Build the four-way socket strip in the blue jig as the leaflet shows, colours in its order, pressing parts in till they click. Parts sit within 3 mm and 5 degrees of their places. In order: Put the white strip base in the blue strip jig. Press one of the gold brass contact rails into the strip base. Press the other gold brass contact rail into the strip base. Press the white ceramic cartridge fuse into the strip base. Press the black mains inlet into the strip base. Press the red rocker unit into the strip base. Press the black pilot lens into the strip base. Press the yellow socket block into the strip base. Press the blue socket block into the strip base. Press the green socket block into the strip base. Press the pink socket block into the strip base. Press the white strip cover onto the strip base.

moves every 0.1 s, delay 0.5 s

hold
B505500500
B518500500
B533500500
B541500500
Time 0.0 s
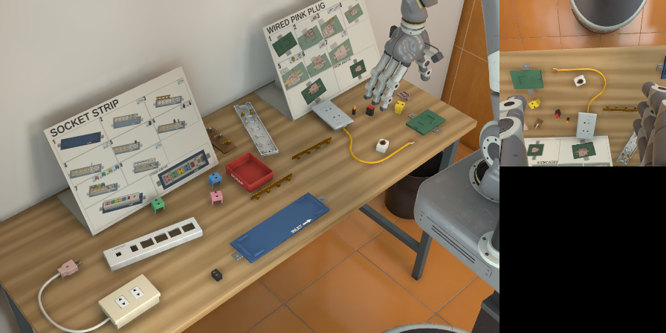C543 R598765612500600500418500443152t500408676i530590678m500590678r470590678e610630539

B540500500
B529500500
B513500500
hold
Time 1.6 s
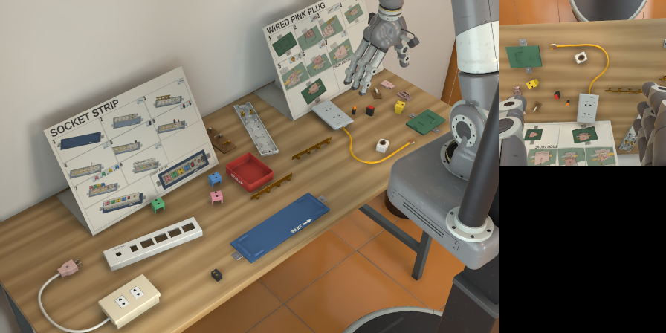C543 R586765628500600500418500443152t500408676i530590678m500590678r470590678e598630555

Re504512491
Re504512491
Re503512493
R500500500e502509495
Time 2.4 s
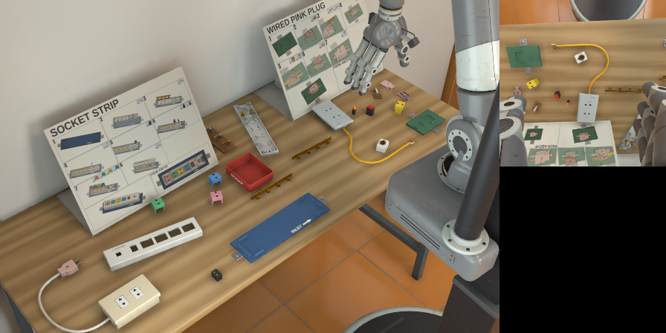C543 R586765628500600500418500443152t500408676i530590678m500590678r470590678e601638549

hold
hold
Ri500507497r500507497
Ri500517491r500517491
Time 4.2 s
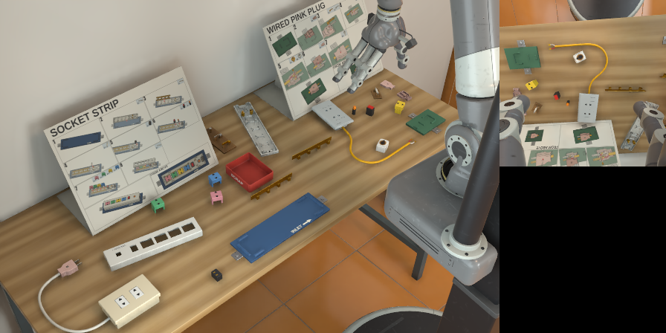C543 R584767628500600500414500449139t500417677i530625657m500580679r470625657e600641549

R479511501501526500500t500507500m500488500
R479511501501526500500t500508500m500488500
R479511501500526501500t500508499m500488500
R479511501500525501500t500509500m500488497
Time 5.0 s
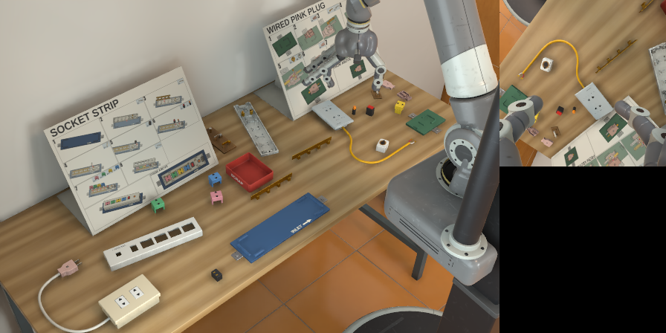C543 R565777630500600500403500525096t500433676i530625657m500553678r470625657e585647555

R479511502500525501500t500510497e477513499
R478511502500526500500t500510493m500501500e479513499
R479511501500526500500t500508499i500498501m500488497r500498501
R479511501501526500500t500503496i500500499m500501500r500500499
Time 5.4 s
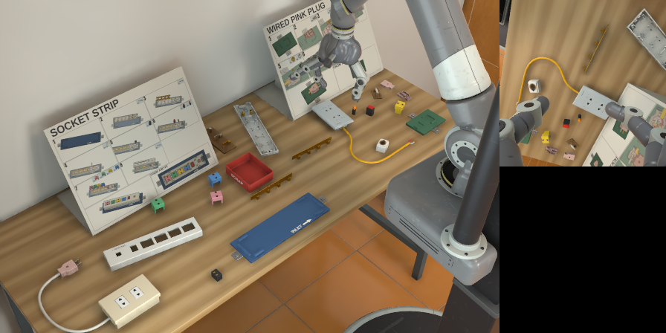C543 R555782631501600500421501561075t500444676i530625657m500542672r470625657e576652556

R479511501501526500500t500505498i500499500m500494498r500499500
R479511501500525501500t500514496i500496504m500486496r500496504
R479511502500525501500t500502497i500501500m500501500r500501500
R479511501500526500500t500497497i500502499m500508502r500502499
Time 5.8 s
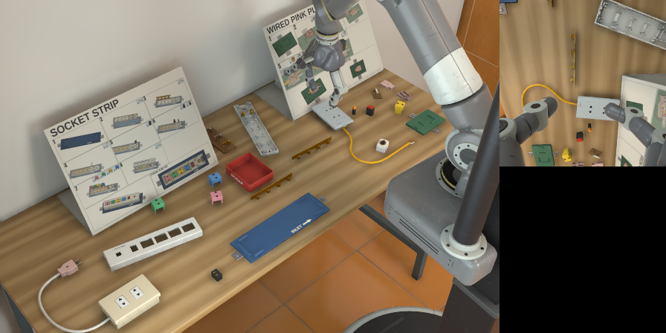C543 R546787631500600499452501587061t500455672i530624658m500539669r470624658e566658556

R478511501500526500500
R479512501501525500500
R480512502501525500500m500502500
R479512501500526501500t500499500e480521494
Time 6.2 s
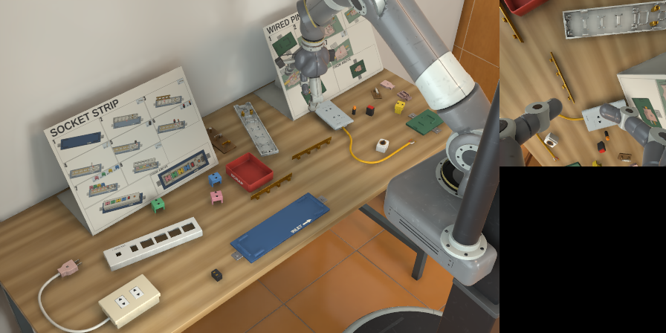C543 R536792632500600499490501600041t500464669i530622659m500528666r470622659e557665555

R479512501500526501500
R479512501501525500500
R480512502501525500500
R480512502500526500500
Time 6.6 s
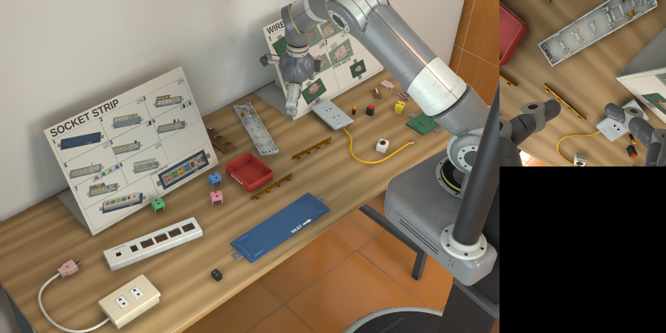C543 R527797633501600500531500595059t500458667i530625657m500540669r470625657e548673554

R479513501500526501500
R480513501501525501500
R481514501500523500500
R482515501500518500500
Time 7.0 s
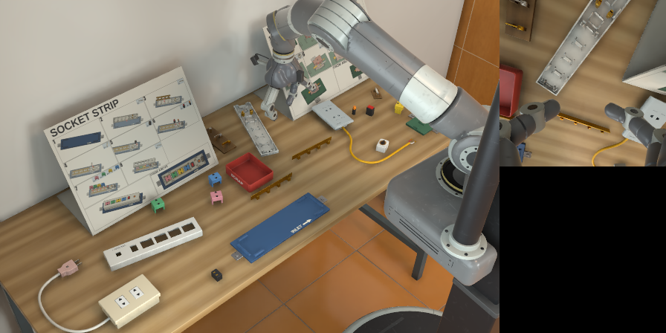C543 R517802634501600500566500575060t500457667i530625657m500540669r470625657e540684551

R485515501501512501500
R491512501501506501500
R497509501
R500506500
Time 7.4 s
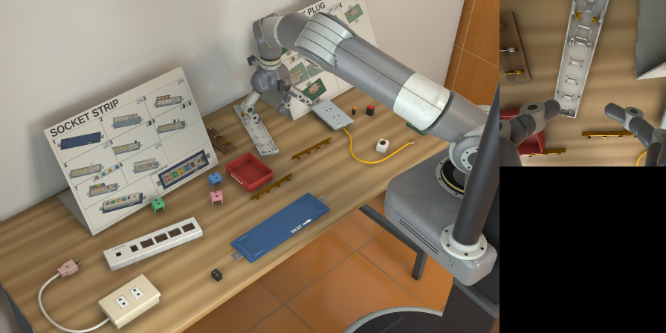C543 R508808634500600499590500544060t500457667i530625657m500540669r470625657e534694551

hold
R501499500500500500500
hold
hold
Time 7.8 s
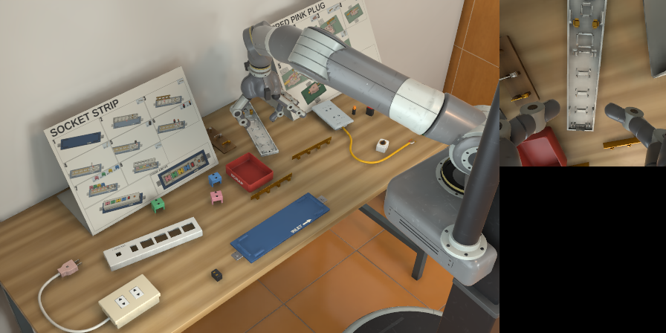C543 R504814635500600500594500533060t500457667i530625657m500540669r470625657e532700551

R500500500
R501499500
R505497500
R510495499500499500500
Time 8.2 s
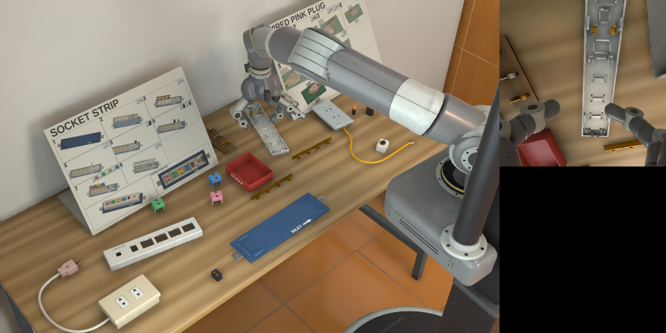C543 R504814635500600500594500533060t500457667i530625657m500540669r470625657e532700551

R515492499500498500500
R520491499500498500500
R522494500500498500500
R519499499
R511505500500499500500
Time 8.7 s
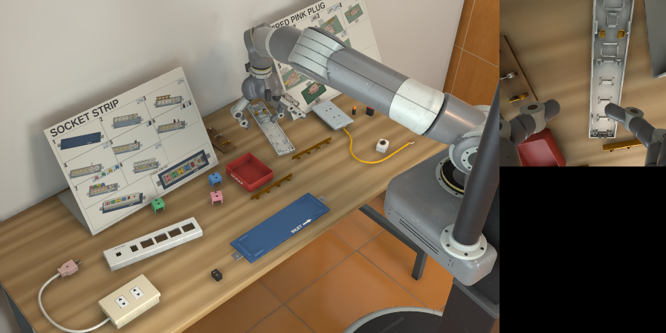C543 R505813635500600500594500533060t500457667i530625657m500540669r470625657e533699551

R503508500
hold
hold
hold
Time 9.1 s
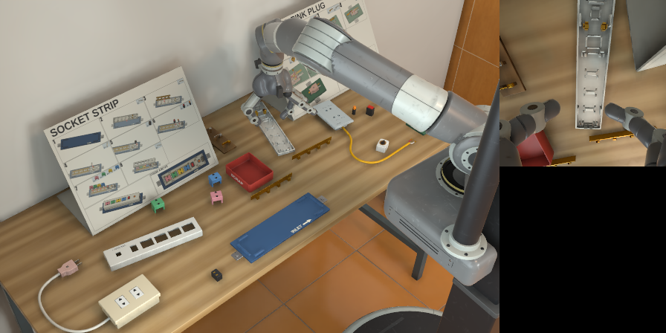C543 R514811634499600500593501536060t500457667i530625657m500540669r470625657e535693550

hold
R500505500
R500510500e496509500
R501515500
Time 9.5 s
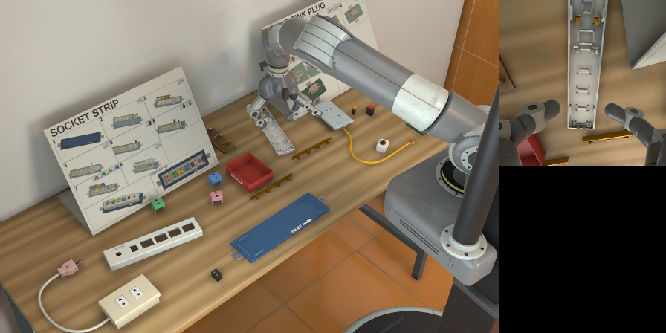C543 R516813634499600500593501537060t500457667i530625657m500540669r470625657e535693551

R500518500
R501519500
R500517500
R500513500
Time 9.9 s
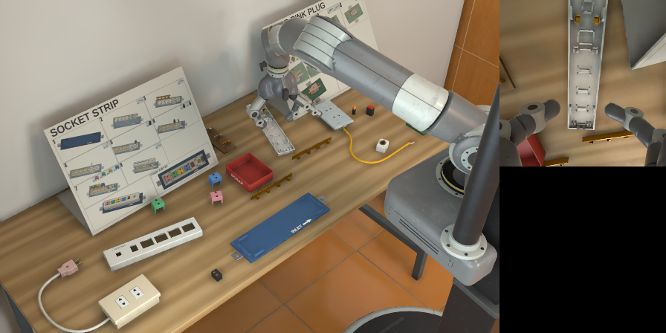C543 R516814634500600500593500537060t500457667i530625657m500540669r470625657e534695551

R500509500t500502497m500496494
R500506500t500505492m500495493
R500504500m500496492
R501503500m500496495
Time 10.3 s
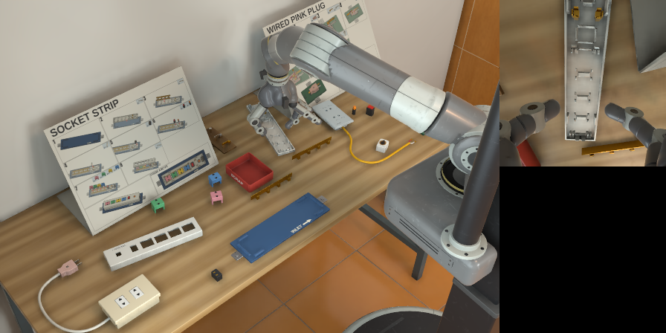C543 R516822634500600500593500537060t500457667i530625657m500540669r470625657e533700553

Rt500501497m500496498
Rt500501498m500495499
Rt500502499m500499500
Rt500503500m500501500
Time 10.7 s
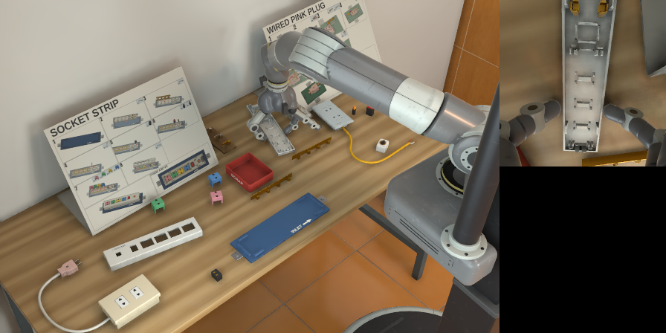C543 R516826634500600500593500537054t500459665i530625657m500537665r470625657e533702553

Rt500502503i500499501m500495499r500499501
R500500500t500505501i500495504m500488496r500495504
Rt500508500i500491507m500483494r500491507
Ri500492507m500486495r500492507
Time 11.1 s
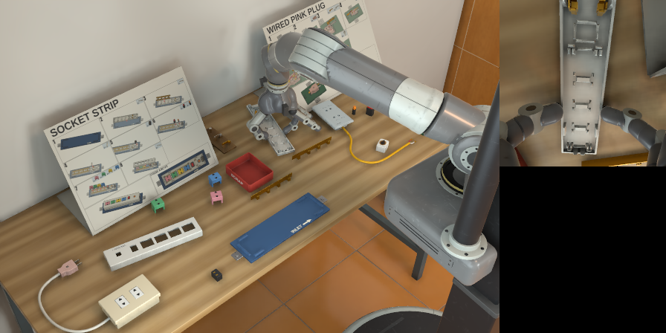C543 R516826634500600500593500537046t500463657i530625657m500532660r470625657e533702554

Rt500510496i500492506m500485494r500492506
R500501500i500492506m500484494r500492506
R500498500500500499500t500511495i500492506r500492506
R500494500i500492505r500492505
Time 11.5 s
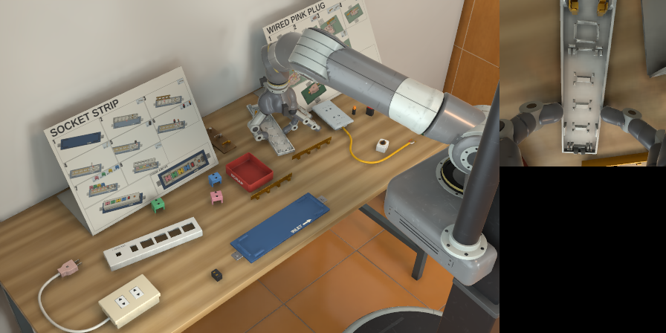C543 R516826634499600500593500537046t500463660i530622660m500532660r470622660e533702554

R500490500
R501488500i500497502m500484494r500497502
R500487500i500496502r500496502
R499489500
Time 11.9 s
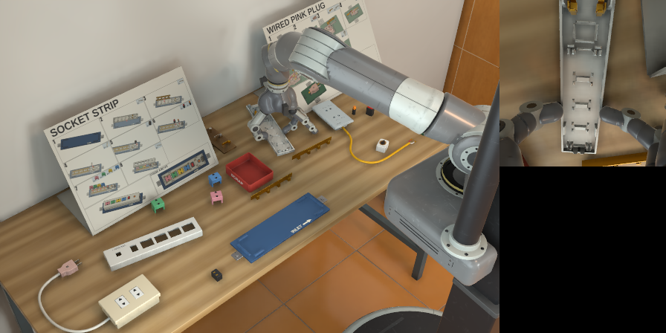C543 R516826634499600500593501537046t500463660i530612667m500532660r470612667e533702553

R500493500
Ri500497501r500497501
Ri500496502r500496502
hold
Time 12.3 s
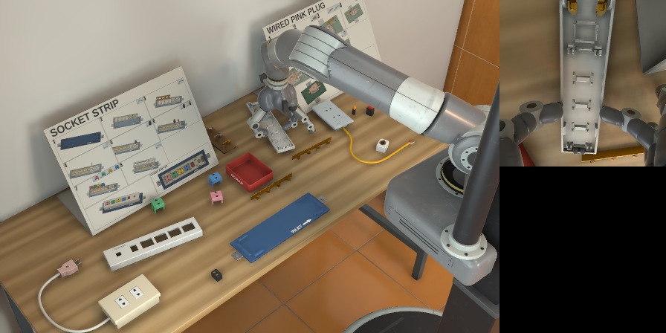C543 R516822634500600500593500537046t500463660i530606671m500532660r470606671e533699552

R500499500i500496502r500496502
R500494500
R500488498500501500500
R499486488500504500500
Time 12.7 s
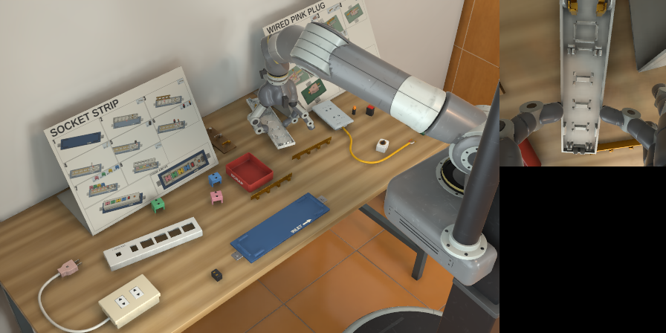C543 R516819634500600500593500537046t500463660i530600674m500532660r470600674e533698552

R498487476500508500500
R497490466500512500500i500498500r500498500
R497493458500516500500
R497496453500518499500e493491456
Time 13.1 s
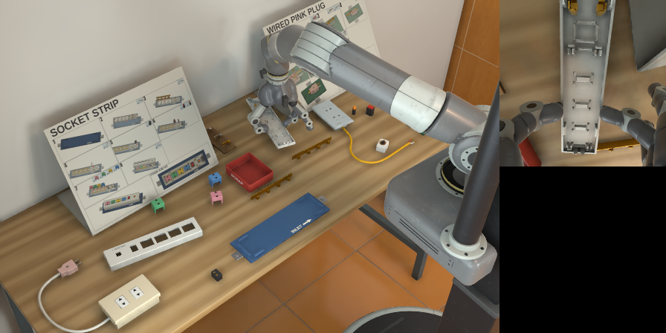C543 R516818634500600500593500537046t500463660i530597676m500532660r470597676e534696551

R497498452500519499500e493495455
R496500451500519500500e496496455
R497500451499518500500m500485495
R497499452499518499500
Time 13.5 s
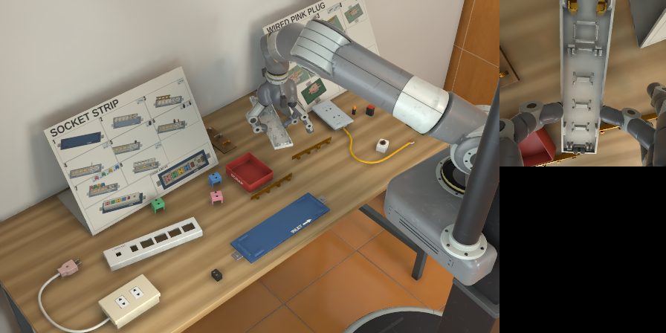C543 R515813622500600500597500522046t500463660i530595676m500532660r470595676e532689538

R496500452500518499500
R496501452500518499500
R497500452499518499500
R497500452499518500500
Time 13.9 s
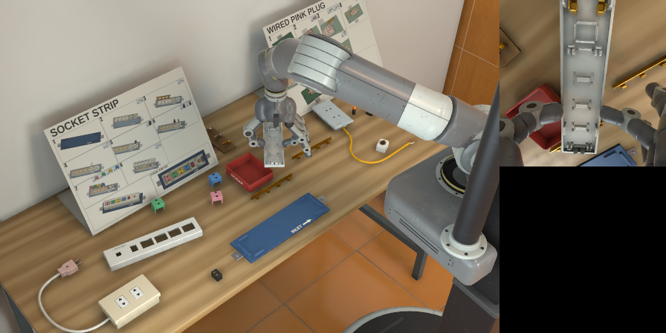C543 R513812600500600501600501493046t500463660i530594676m500532661r470594676e530687518

R496500451500518500500
R496500451500518499500e512507454
R497501452499518499500e514508456
R497503454499517500500
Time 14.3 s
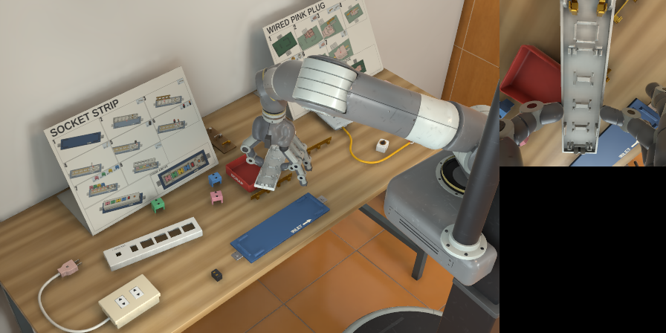C543 R511812579500600500593500464046t500463660i530594676m500532661r470594676e532686498

R497504457500516500500
R498506465500511500500
R499509474499506499500
R499511487
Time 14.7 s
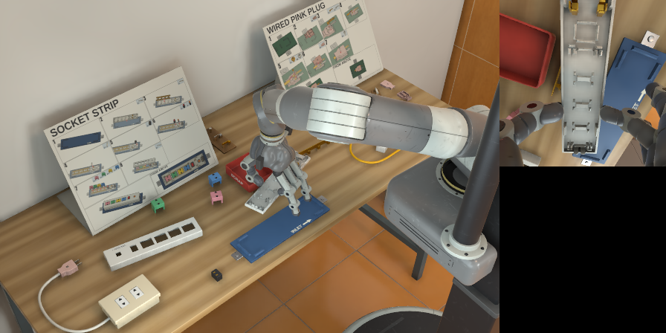C543 R509812557501600500579500439046t500463660i530594676m500532661r470594676e538688477

R499511497
R500506500
hold
hold
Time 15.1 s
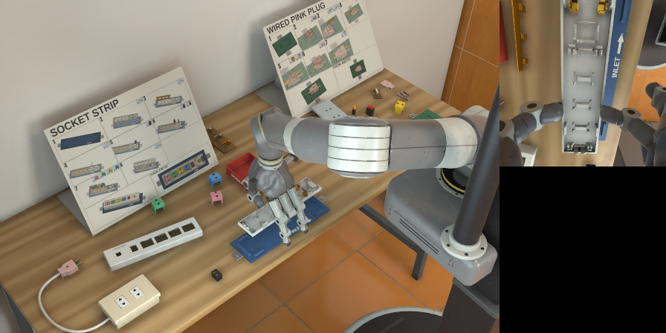C543 R508814539500600500565500424046t500463660i530594676m500532661r470594676e544692464

hold
R501502499
R501503497501500500500
R501505498
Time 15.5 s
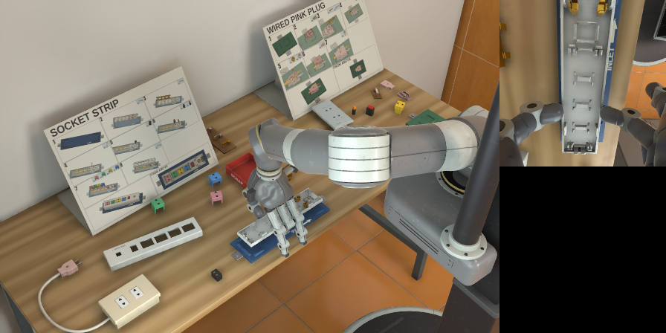C543 R508818537501600499564499423046t500463660i530594676m500532661r470594676e543694464

R501506499
R500507500
R500506500
R500506500
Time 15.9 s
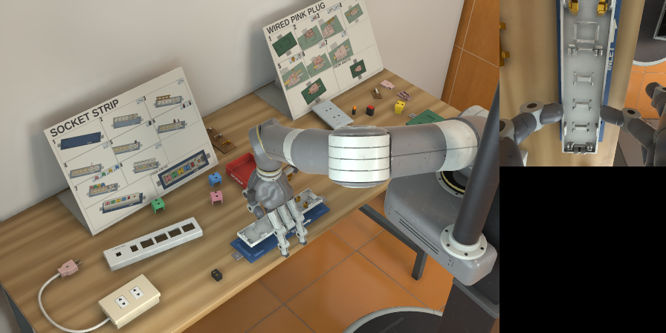C543 R508818537501600499564499423046t500463660i530594676m500532661r470594676e543694463

R500506501
R500505501
R500504500
R500504500
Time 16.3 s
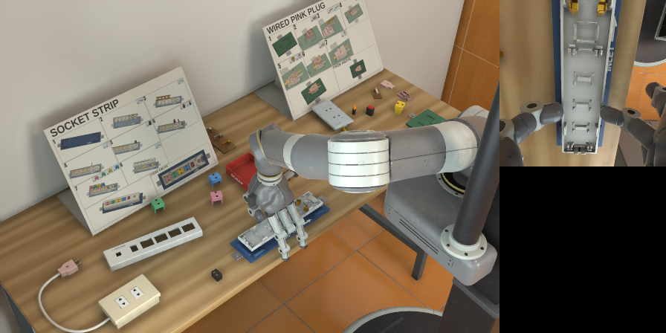C543 R508821536501600500564499423046t500463660i530594676m500532661r470594676e542696463

R500504500
hold
hold
R500501500t500505498m500492498
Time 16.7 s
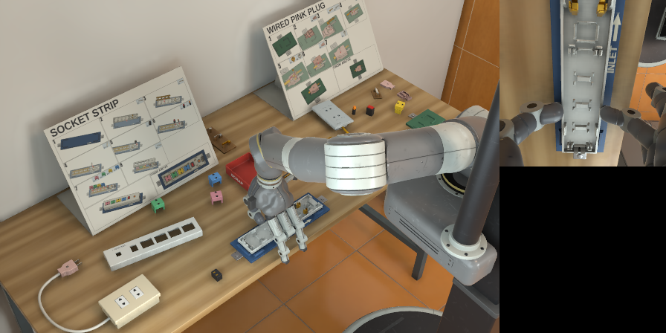C543 R508824536501600500564499423046t500463660i530594676m500532661r470594676e541698463

R500500500t500501500m500499500
Rt500499501m500501500
R500499500t500497505m500503500
R500497500t500496506m500505502
R500496500t500491511i500509496m500510510r500509496
R500493500t500496506i500516492m500507509r500516492
R500490500t500499502i500521488r500521488
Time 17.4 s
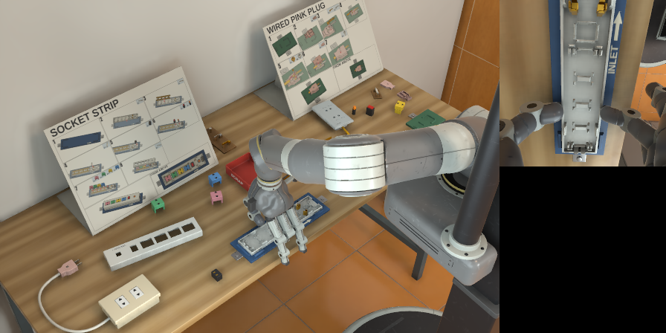C543 R508824536501600500564499423046t500463660i530594676m500533661r470594676e541698463

R501485500t500501499i500519488r500519488
R501482500t500500499i500514489r500514489
R500483500t500501498i500509492r500509492
R500487500i500504496r500504496
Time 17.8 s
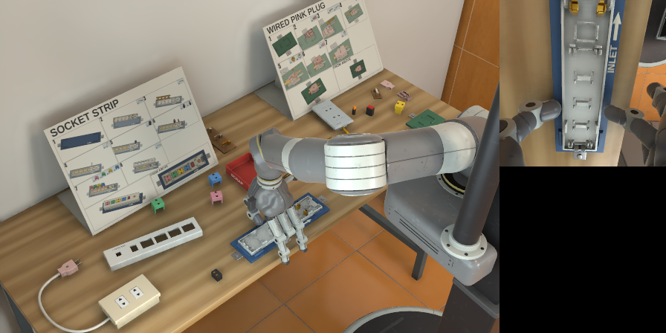C543 R508823536501600500564499423063t500456669i530602673m500542669r470602673e542697463

R500492501t500500499
Ri500505496r500505496
hold
Ri500505496r500505496
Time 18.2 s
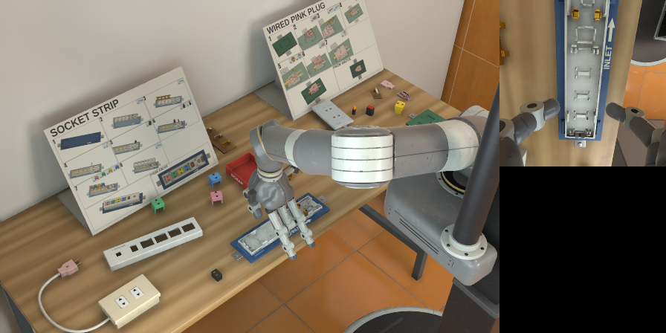C543 R508815536501600500564500423062t500456669i530620662m500542670r470620662e545692462

Rt500499501i500504496r500504496
Rt500493505m500506504
Rt500477510m500522509
Rt500465510m500538509
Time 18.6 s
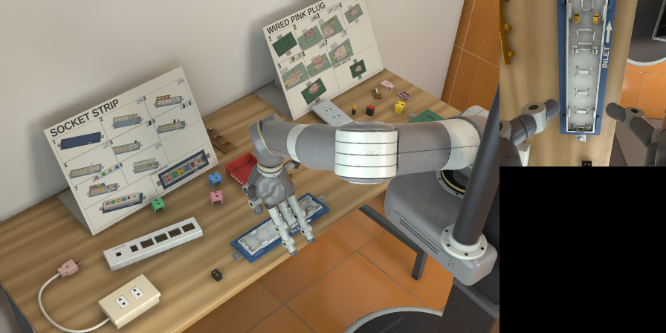C543 R508813536501600500564499423062t500457668i530621660m500542670r470621660e545690463

Rt500459503m500538504
Rm500528499
hold
Rt500493498
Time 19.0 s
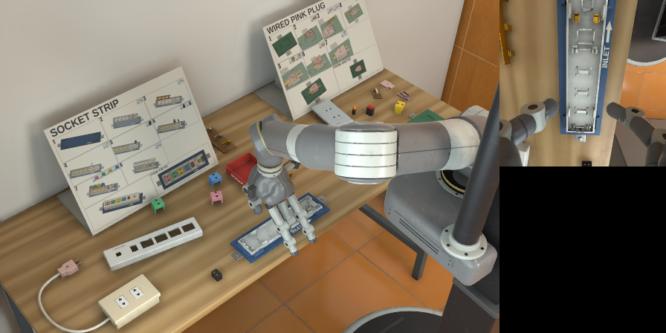C543 R508813536501600500564499423077t500449673i530625657m500549675r470625657e545691463

Rt500496499
Rt500502500m500496500
R502500505t500511500m500488500
R504499510t500512500m500488500
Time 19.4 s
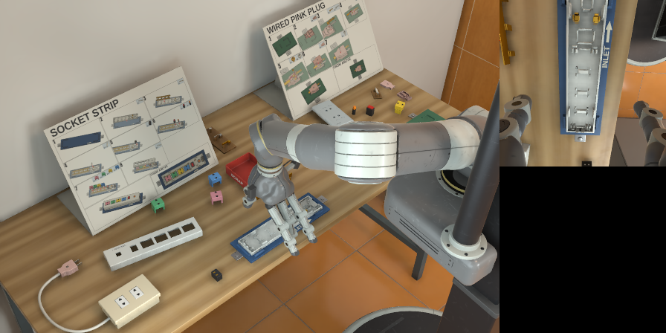C543 R508813536501600500564499423152t500411677i530625656m500590678r470625656e545691463

R506499514t500510499m500489499
R506499515t500508499m500489499
R506498515t500507500m500489500e494500509
R506498516t500506500m500488500e493501510
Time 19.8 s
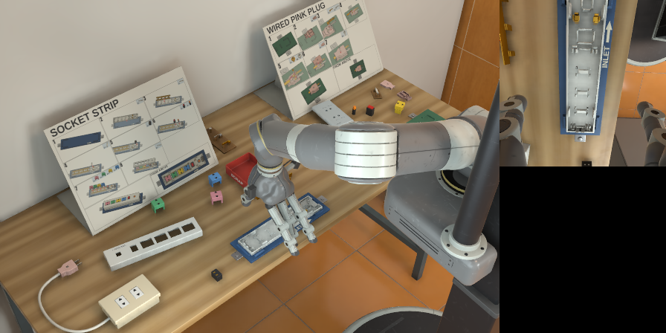C543 R508814537501600500564499423150t500412677i530625656m500586679r470625656e545690463

R506499516500501500500t500507500m500487500e493500511
R507499516t500507500m500488500e494499512
R507499516t500508499m500488500e494499512
R507498516t500508499m500488500e494499512
